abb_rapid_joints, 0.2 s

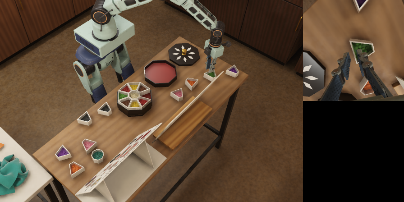R joints -32 55 -2 74 3 51 -41, 549 308 66, -1 0 -100, 94 -35 -1, 20. Torso joints 412. Base. Camera 1196 -950 1479, -41 47 -78, 75 66 1
MoveAbsJ [-31.7,55.4,-2.1,74.5,2.5,50.8,-40.8], vmax, fine, tool0;
g_MoveTo 20.0;
Set_torso [412.2];
Set_base [0.0,0.0,0.0];

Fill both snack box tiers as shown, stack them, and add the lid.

MoveAbsJ [-31.8,56.9,-1.9,74.0,2.5,49.6,-40.7], vmax, fine, tool0;
